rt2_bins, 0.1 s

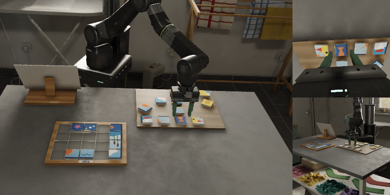R 416 559 55, 0 0 -100, 41 -91 0, 55. Base. Camera 1543 731 862, -80 -24 -55, -32 94 6

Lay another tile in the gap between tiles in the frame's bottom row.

0 128 128 122 128 128 129 127 128 128 128
